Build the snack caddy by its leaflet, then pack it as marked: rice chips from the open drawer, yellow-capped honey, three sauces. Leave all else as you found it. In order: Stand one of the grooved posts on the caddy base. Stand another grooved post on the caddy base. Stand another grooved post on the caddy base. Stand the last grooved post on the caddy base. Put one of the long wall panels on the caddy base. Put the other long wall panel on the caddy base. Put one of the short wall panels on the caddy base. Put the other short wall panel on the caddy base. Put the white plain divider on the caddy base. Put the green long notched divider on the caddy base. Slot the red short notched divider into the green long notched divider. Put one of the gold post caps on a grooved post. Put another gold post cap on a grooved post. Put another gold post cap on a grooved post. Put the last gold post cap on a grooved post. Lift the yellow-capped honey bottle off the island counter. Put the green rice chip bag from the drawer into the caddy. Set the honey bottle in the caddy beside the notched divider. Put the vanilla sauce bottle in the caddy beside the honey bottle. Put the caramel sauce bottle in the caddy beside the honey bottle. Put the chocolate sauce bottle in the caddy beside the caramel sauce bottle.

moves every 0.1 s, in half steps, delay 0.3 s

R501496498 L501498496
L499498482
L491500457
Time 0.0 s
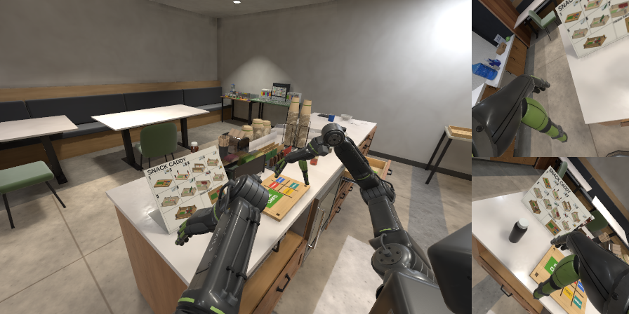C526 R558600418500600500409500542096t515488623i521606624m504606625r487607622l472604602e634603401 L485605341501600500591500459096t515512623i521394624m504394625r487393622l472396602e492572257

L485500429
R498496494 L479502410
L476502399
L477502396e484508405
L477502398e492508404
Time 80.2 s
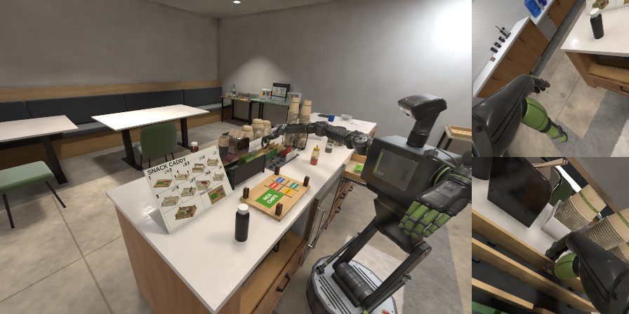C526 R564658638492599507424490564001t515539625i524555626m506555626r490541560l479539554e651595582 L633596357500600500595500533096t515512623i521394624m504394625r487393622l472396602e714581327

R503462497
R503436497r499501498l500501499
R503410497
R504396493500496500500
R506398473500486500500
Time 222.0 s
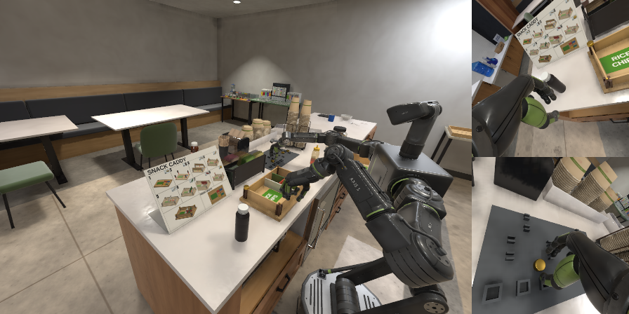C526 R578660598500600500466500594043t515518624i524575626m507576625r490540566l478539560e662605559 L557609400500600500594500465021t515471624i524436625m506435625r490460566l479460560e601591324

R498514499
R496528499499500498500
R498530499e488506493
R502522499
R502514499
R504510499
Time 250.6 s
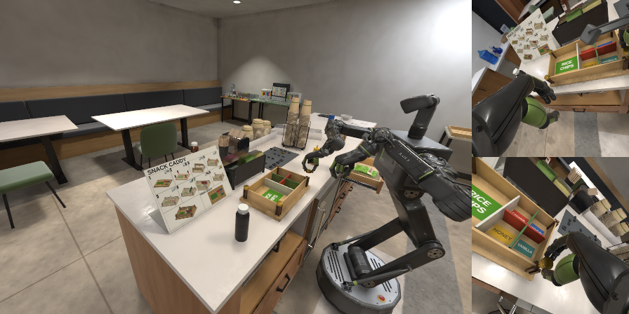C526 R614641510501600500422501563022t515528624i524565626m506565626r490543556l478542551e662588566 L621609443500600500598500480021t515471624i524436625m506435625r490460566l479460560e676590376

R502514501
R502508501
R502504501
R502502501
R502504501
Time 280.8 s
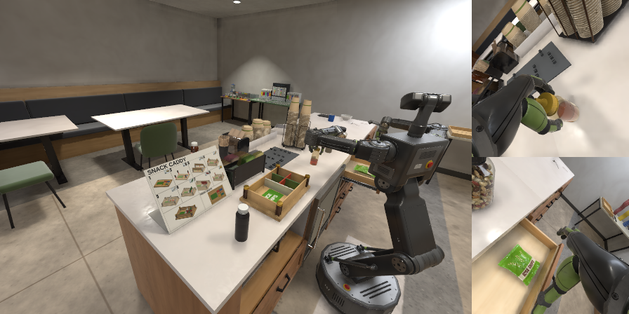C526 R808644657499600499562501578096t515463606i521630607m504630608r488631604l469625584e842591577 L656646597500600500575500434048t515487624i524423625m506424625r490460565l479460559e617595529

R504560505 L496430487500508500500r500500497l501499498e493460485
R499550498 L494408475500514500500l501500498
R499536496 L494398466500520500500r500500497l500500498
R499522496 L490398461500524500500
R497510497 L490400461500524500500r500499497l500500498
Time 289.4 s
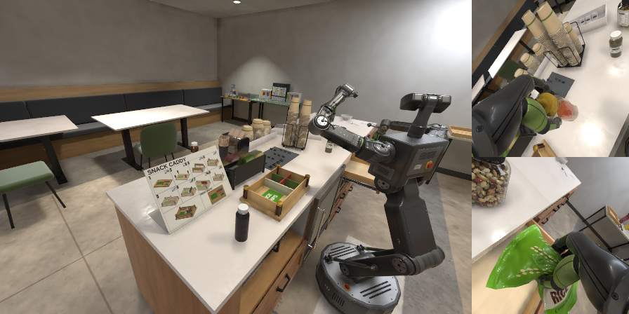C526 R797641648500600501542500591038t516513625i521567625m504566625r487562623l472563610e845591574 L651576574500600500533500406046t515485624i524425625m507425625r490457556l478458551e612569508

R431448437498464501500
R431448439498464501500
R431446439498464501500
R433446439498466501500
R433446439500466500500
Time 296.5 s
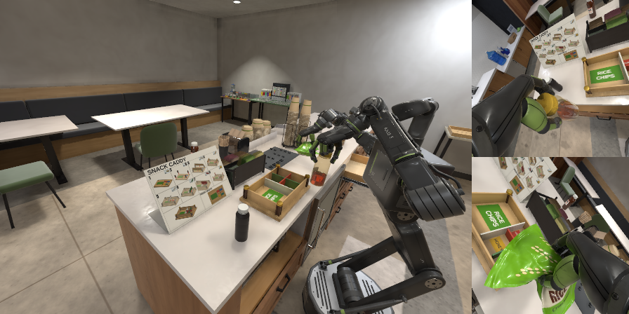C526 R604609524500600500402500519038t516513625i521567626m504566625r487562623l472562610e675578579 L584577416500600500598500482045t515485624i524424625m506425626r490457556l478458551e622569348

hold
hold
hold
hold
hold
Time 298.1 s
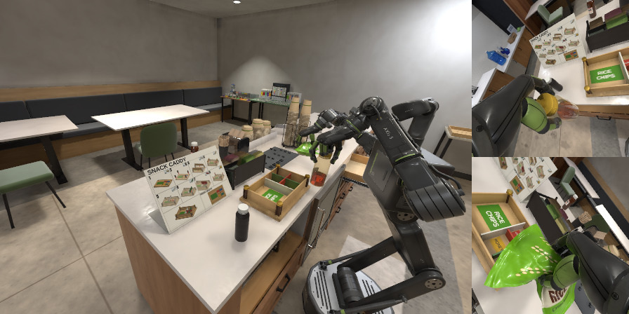C526 R604609524500600500402500518038t516513625i521567626m504566625r487562623l472562610e674578579 L584577416500600500598500482045t514485624i524425625m507425626r490457556l478458551e622569348

R440526439500462500500
R440524439501462502500
R440524439501464502500e439506464
R438524439501464502500e440508462
R438526439500462500500e439514458 Lt504469492
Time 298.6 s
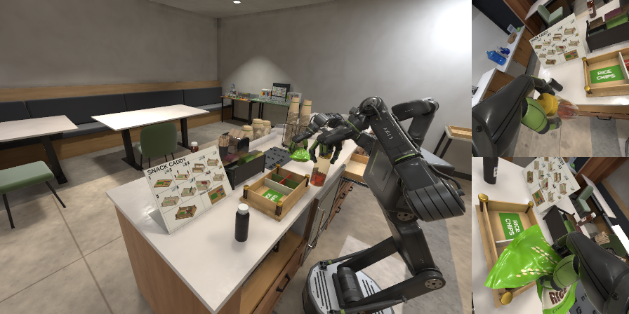C526 R587617508501600500401501484038t516513625i521567626m504566625r487562623l472562610e658579572 L584577416500600500598500482045t514485624i524425625m507425626r490457556l478458551e622569348

R438526441498462501500e440520455
R438524441499462502500e441520449
R438524441501462502500
R438524439500462500500
R440526439498464501500
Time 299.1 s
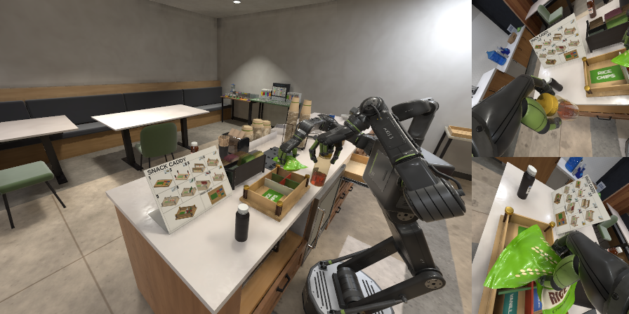C526 R571624493501600500411501454038t516513625i521567626m504566625r487562623l472562610e642583560 L584577415500600500598500482045t515485624i524425625m507425626r490457556l478458551e622569348

R443532444499466502500
R450540452499468502500
R470546469501480502500
R490548488501492502500
R500534500 Lt504469492m499514495
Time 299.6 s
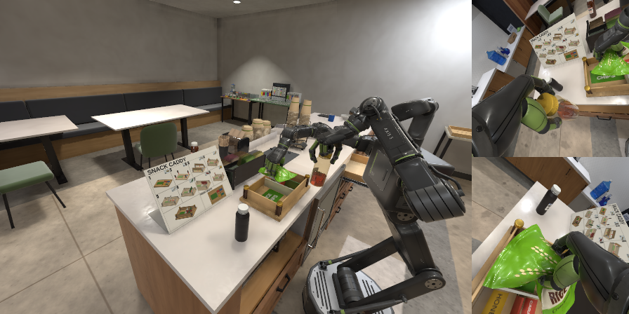C526 R554633477501600501432501427038t516513625i521567626m504566625r487562623l472562610e627592541 L584577415500600500598500482045t515485624i524425625m507425626r490457556l478458551e622569348

R504518505
R503506503
hold
hold
hold
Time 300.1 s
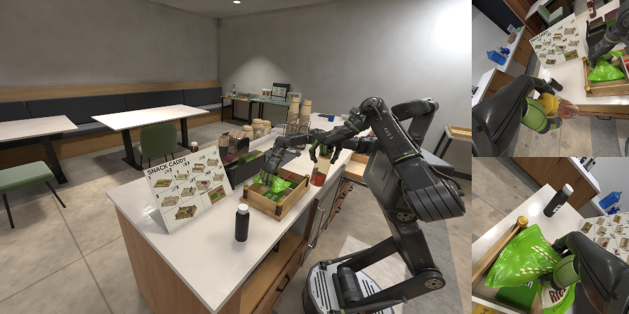C526 R551643474501600501437501422038t516513625i521567626m504566625r487562623l472562610e626597539 L584577415500600500598500482045t516485624i524425625m506425625r490457556l478458551e622569348

hold
hold
hold
hold
R503498503
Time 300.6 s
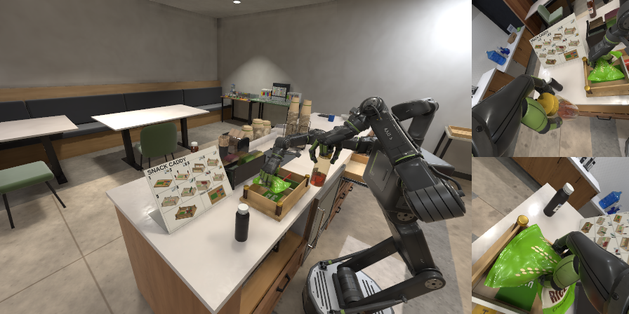C526 R551643474500600501437501423038t516513625i521567626m504566625r487562623l472562610e626597539 L584577415500600500598500482045t516485624i524425625m506425625r490457556l478458551e622569348

hold
hold
hold
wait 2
Lt501469492m500513496
hold
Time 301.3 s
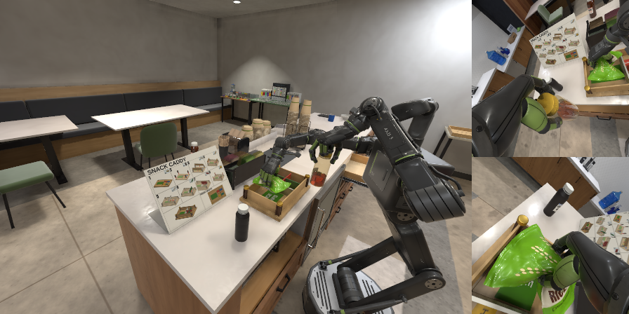C526 R551643474500600501437501423038t516513625i521567626m504566625r487562623l472562610e626597539 L584577415500600500598500482045t516485624i524425625m506425625r490457556l478458551e622569348

hold
hold
hold
R504520501498500501500e500510500
R504542501e500518500
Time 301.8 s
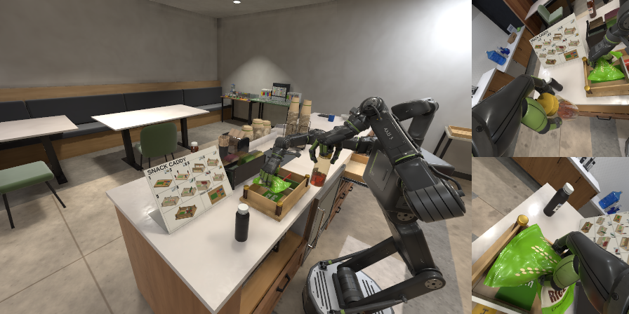C526 R551643474500600501437501423038t516513625i521567626m504566625r487562623l472562610e626597539 L584577415500600500598500482045t515485624i524425625m506425625r490457556l478458551e622569348

R505554503
R503556503
R502552501
R504544501
R502528501
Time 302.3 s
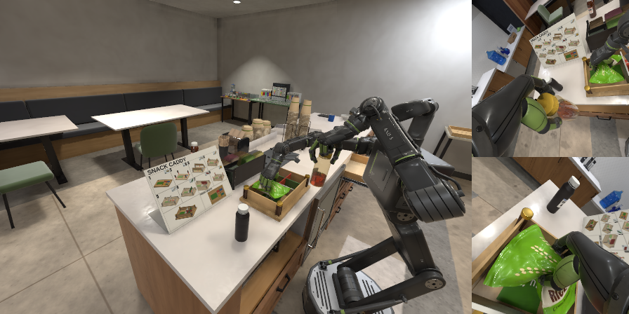C526 R551654474500600500437500423038t516513625i521567626m504566625r487562623l472562610e626602539 L584577415500600500598500482045t515485624i524425625m506425625r490457556l478458551e622569348

R503518503
hold
R503508503
hold
hold
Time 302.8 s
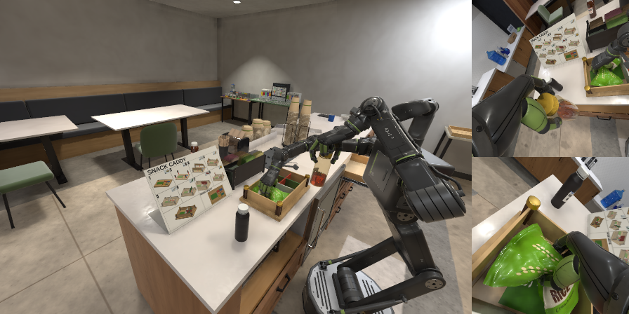C526 R552661474500600500437500422039t516513625i521567626m504566625r487562623l473562610e626606538 L584577415500600500598500482045t515485624i524425625m506425625r490457556l478458551e622569348

hold
hold
hold
hold
hold
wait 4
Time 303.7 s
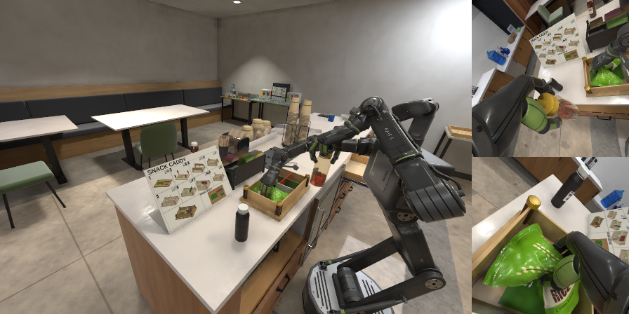C526 R551661474500600500437500422039t516513625i521567626m504566625r487562623l473562610e626606538 L584577415500600500598500482045t515485624i524425625m506425625r490457556l478458551e622569348

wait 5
R502498501500500500500
hold
hold
hold
hold
Rt499503500i500502500m500504501r500503500l499504501
Rt499490500i500519501m500520502r500516503l497522500
Rt499477498i500534499m500534501r500538499l496536495
Rt500476497i500534497m500536498r501535499l500536491
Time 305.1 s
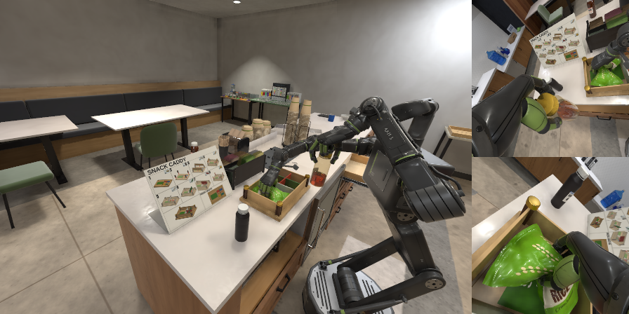C526 R551660474500600500437500422040t516512625i521568626m504566625r487563623l472563610e626606538 L584577415500600500598500482045t515485624i524425625m506425625r490457556l478458551e622569348

Rt500479495i500525495r501528496
Rt500490497i500510496m500512497r501516496l503511495
Rt500497499r500508497l501505497
Rt500501500m500502499
Ri500501500
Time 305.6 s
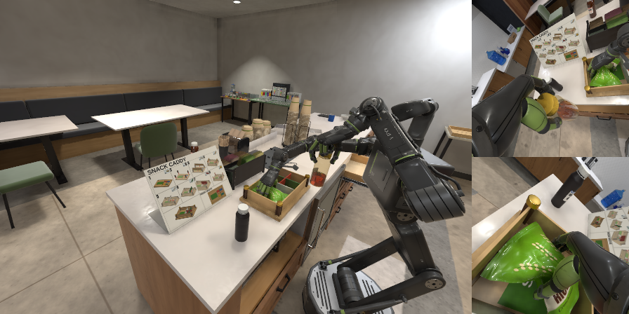C526 R551661474500600500437500422096t515484621i521608623m504607625r488606621l471605602e626606538 L584577415500600500598500482045t515485624i524425625m506425625r490457556l478458551e622569348

hold
hold
R503498503i500499500
R505494503
R505484503
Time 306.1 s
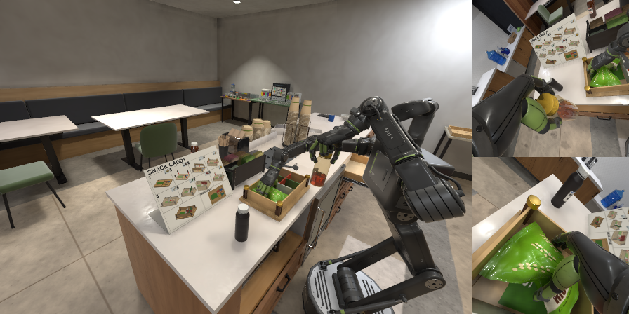C526 R551661474500600500437500422096t515485621i521609623m504609624r488610620l472607600e626606538 L584577415500600500598500482045t515485624i524425625m506425625r490457556l478458551e622569348

R503466503
R502448501
R504428501499500498500
R504410501
R514406512500506500500e507448515 Le499498502
R530412531500514500500e522444539
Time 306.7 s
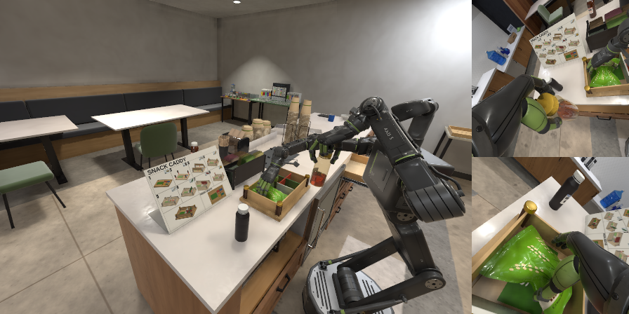C526 R552651474500600500437500422096t515485621i521608622m504609624r488610620l472607600e626601539 L584577415500600500598500482045t515485624i524425625m506425625r490457556l478458551e622569348

R545432553498524501500
R558454568500530500500
R565466576500534500500
R565470576500534500500
R564470575499534498500
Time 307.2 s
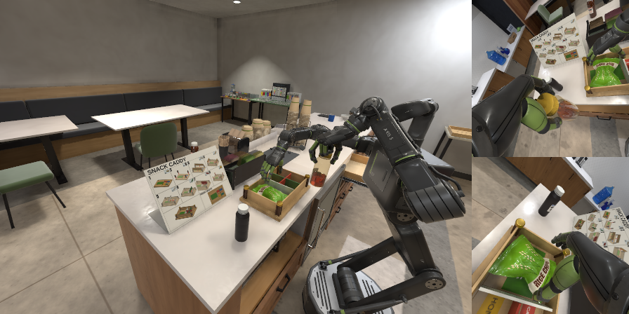C526 R560631484500600500425500434096t515485621i521608622m504609624r488610620l472607600e634589552 L584577415500600500598500482045t515485624i524425625m506425625r490457556l478458551e622569348

R566470572499534498500
R566472574499534498500e570480552
R564472575501534498500
R564470575502534499500
R564470575502534499500
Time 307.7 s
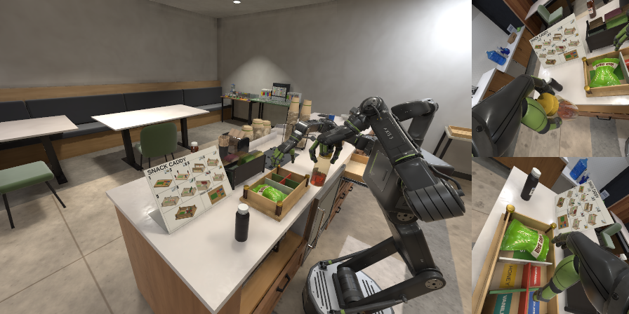C526 R576623503499600499409499459096t515485621i521608622m504609624r488610620l472607600e653584570 L584577415500600500598500482045t515485624i524425625m506425625r490457556l478458551e622569348

R564470575499536498500
R564470575499536498500
R562470573501534498500
R561470569501532498500
R551476558502526499500
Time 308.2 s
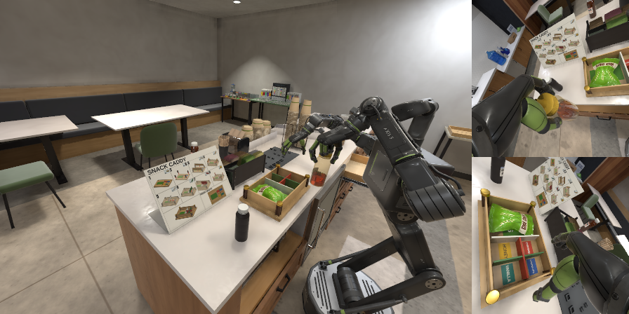C526 R595615525499600499400499495096t515485621i521608622m504609624r488610620l472607600e673583580 L584577416500600500598500482045t515485624i524425625m506425625r490457556l478458551e622569348

R538482543502520499500
R526486530499514498500
R516490518499508498500
R509494508
hold
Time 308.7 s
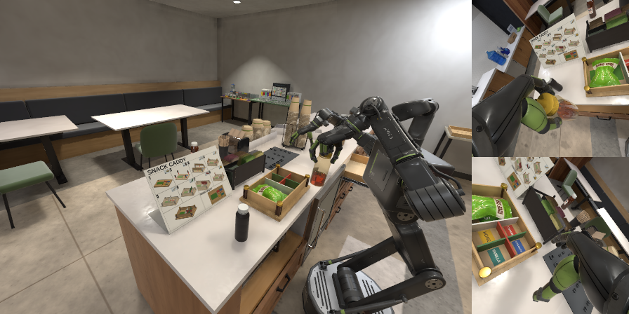C526 R606610539499600500401499517096t515485621i521608622m504609624r488610620l472607600e687585583 L584577416500600500598500482045t515485624i524425625m506425625r490457556l478458551e622569348

hold
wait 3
R501498498
R501498496
hold
hold
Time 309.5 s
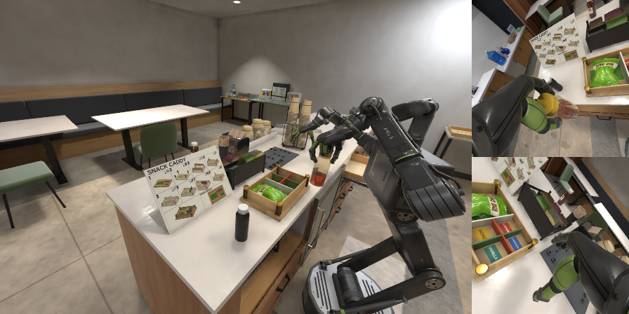C526 R608609541500600500402500519096t515485621i521608622m504609624r488610620l472607600e687586584 L584577416500600500598500482045t515485624i524425625m506425625r490457556l478458551e622569348

hold
B499499496
Lt503469492 B496495485
R504498501 B492490471
B487486458
B484482446
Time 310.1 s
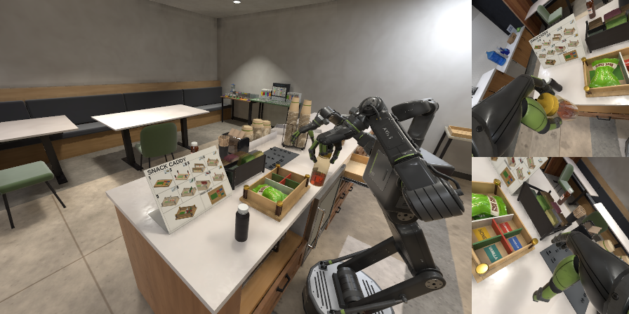C526 R611609543501600500402500522096t515485621i521608622m504609624r488610620l472607600e690585584 L583577419500600500598500479045t515485624i524425625m506425625r490457556l478458551e621569350

B481479437
B479478431
B478477428
B478477428
B479478432
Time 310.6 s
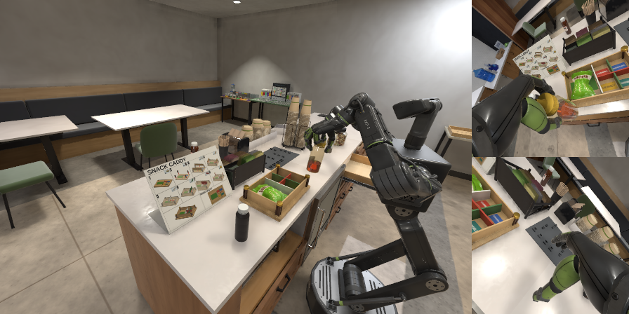C526 R643609567500600500409500541096t515485621i521608622m504609624r488610620l472607600e730586590 L591577451500600500591500460045t515485624i524425625m506425625r490457556l478458551e613569376

B481480438
B484483446
B488487457
B492491471
B496495485
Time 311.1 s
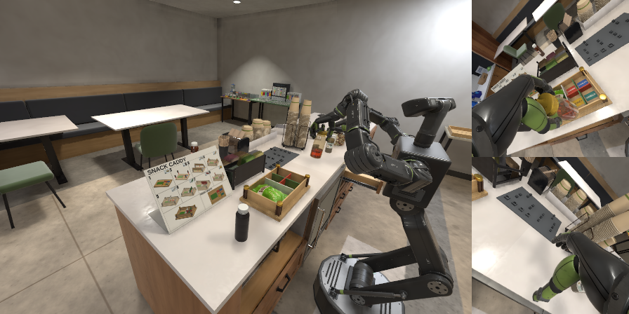C526 R690609586500600500422500563096t515485621i521608622m504609624r488610620l472607600e777585586 L610576487499600500578500437045t515485624i524425625m506425625r490457556l478458551e610569407

hold
hold
hold
hold
hold
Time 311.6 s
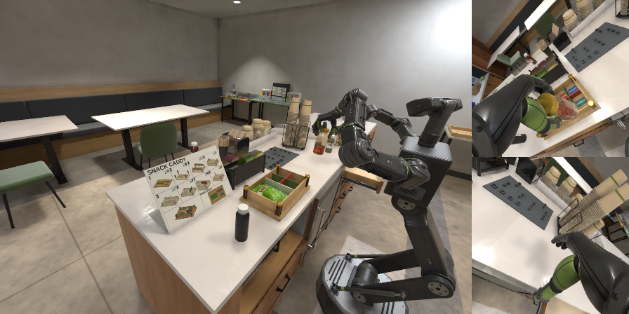C526 R696609587500600500425500566096t515485621i521608622m504609624r488610620l472607600e787585584 L612577492500600500575500434045t515485624i524425625m506425625r490457556l478458551e611569414

hold
R501498498
hold
hold
L499500498
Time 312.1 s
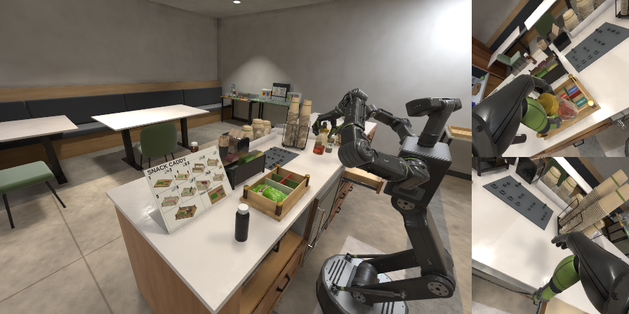C526 R697609587500600500425500566096t515485621i521608622m504609624r488610620l472607600e787586584 L613577492500600500575500434045t515485624i524425625m506425625r490457556l478458551e611569414

L487516498
L472536498499498498500
L456554501
L444566500499498498500
L439572500499498498500
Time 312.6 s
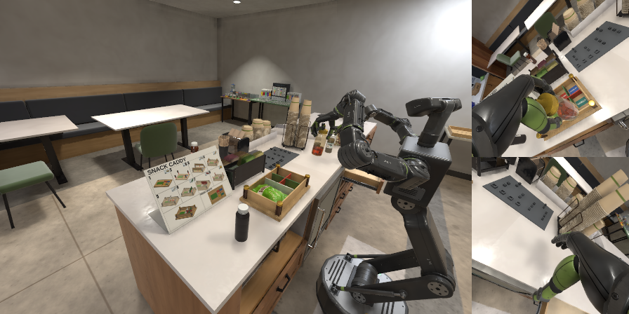C526 R696609587500600500425500566096t515485621i521608622m504609624r488610620l472607600e787585584 L609581492500600500576500435045t515485624i524425625m506425625r490457556l478458551e610572413

L440574502499498498500
L442574501499498498500
L444574500499498498500e499530484
L448572501499498498500
L454566501
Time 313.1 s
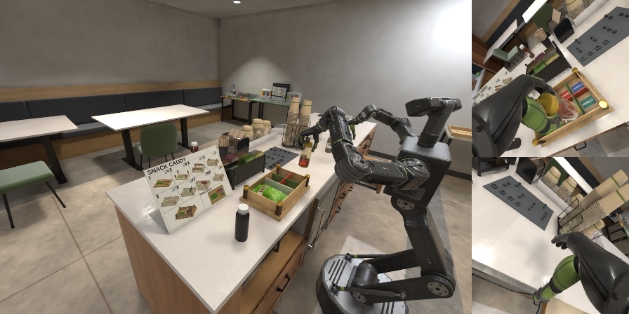C526 R696609587500600500425500566096t515485621i521608622m504609624r488610620l472607600e787586584 L593601493503600499577497436045t515485624i524425625m506425625r490457556l478458551e608583408

L471554500500498500500
L487540500
L499526498
L503514497
L503504497
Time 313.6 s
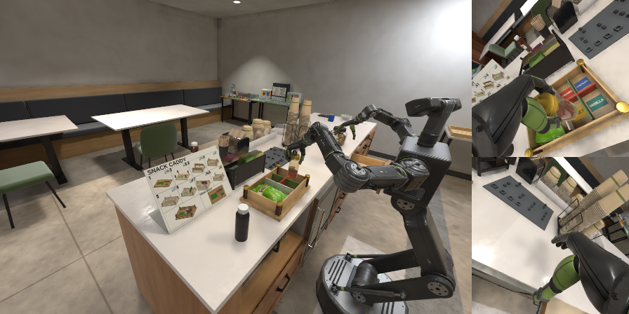C526 R696609587500600500425500566096t515485621i521608622m504609624r488610620l472607600e787586584 L582619493504600498578496437045t515485624i524425625m506425625r490457556l478458551e608590406

hold
hold
hold
L499520498
L497546497499500498500
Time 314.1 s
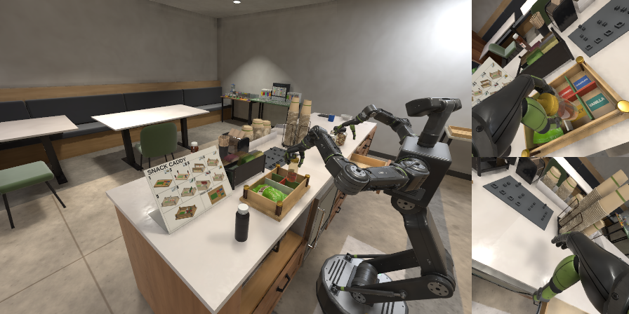C526 R696609587500600500425500566096t515485621i521608622m504609624r488610620l472607600e787585584 L583621493504600498578496437045t515485624i524425625m506425625r490457556l478458551e608591405

L497564497
L499566498
L502556499
L504540499e503508495
L504524499e501500498
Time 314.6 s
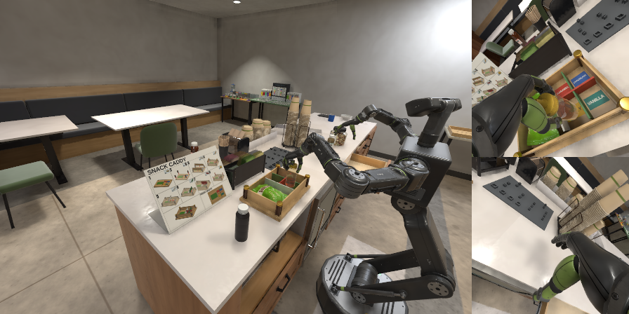C526 R696609587500600500425500566096t515485621i521608622m504609624r488610620l472607600e787586584 L582633493505600497578495437045t515485624i524425625m506425625r490457556l478458551e609595403

L501514498
hold
hold
hold
hold
